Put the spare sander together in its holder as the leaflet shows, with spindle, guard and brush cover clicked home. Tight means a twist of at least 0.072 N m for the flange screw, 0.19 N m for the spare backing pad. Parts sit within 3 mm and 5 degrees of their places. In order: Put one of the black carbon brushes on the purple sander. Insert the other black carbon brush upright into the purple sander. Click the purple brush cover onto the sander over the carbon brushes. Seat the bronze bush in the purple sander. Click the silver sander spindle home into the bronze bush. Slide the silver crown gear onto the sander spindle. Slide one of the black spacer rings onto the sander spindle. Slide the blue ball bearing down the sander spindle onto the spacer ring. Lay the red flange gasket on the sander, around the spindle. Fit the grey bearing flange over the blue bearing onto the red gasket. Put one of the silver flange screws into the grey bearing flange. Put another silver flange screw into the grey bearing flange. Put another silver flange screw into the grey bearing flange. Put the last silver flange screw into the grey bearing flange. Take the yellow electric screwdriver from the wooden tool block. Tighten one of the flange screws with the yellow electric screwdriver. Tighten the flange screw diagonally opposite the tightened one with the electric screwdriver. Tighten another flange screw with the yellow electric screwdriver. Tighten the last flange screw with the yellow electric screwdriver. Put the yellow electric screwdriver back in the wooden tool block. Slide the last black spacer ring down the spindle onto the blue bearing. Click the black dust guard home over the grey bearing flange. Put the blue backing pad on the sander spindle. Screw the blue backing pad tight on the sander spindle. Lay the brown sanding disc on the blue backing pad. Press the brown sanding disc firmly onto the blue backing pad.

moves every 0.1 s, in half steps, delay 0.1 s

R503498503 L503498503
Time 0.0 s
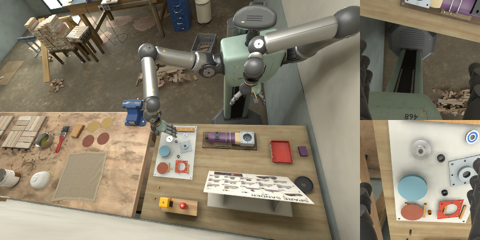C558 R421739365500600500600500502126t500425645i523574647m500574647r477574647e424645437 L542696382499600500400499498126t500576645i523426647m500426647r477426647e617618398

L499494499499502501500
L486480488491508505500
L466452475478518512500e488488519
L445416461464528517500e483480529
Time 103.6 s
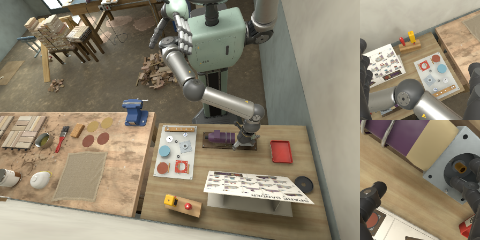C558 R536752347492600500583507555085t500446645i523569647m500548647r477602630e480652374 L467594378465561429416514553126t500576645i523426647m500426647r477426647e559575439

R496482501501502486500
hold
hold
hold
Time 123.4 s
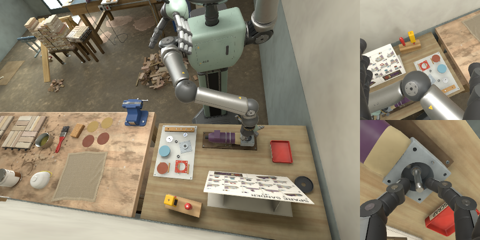C558 R545749357510599507578488562019t500478650i523586641m500515649r477593637e472650372 L467594378465561429416515553126t500576645i523426647m500426647r477426647e559575439

Rt500477494i500506495m500526494r500506495
Rt500488496
Rt500491497
Rm500502499
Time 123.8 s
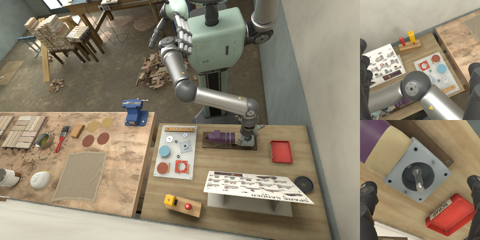C558 R545749357510599507578488562122t500431647i523602629m500571648r477602630e471650372 L467594378465561429417515553126t500576645i523426647m500426647r477426647e559575439

R500488503t500500499m500497500
R500468503t500506499m500494499
R494456503t500509500m500491500e490472501
R486456502500502500500t500511499m500490499e484468501
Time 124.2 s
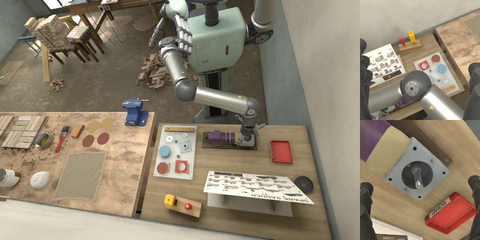C558 R545746357510599507578488562125t500428646i523603629m500570647r477603629e471648372 L467594378465561429416514553126t500576645i523426647m500426647r477426647e559575439

R462468506500506500500t500510500m500489500
R427482510500512500500t500508500m500489500
R399490512500520500500t500506500m500489500
R383494513500526503500t500505500m500489500
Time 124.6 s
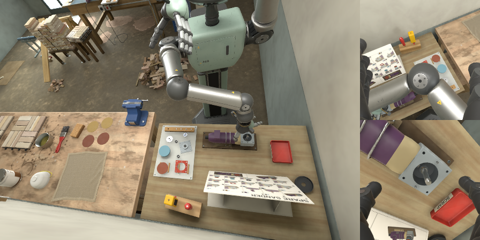C558 R539740358510599507579488559103t500438645i523603629m500559647r477603629e461643371 L467594378465561429416514553126t500576645i523426647m500426647r477426647e559575439

R378500515500528503500t500506499m500489498e385496503
R378500515500532503500t500507499m500489494e382496511
R381502515500534503500t500508499m500488489e385500520
R379504517500536503500t500509500m500489487e387504528
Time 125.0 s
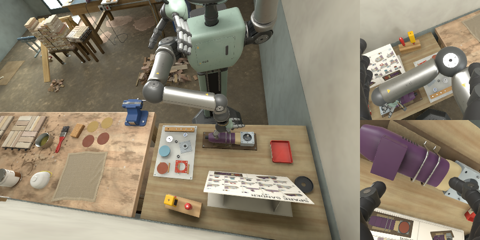C558 R510739360510599504591489540081t500445645i523603629m500544645r477603629e435642371 L467594378465561429417515553126t500576645i523426647m500426647r477426647e559575438

R381506515501538504500t500509497m500489489
R382506514501538504500t500509494m500490494
R382508514500538503500t500509491m500490497
R383510515500538503500t500509488m500494499e406506557
